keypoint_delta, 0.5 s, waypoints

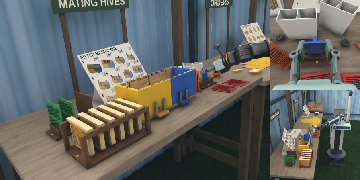R 359 324 1203, -58 46 67, 76 0 65, 45. Camera 408, -3 31 95, 100 10 0

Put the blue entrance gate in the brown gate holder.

R500505500487500489513500511
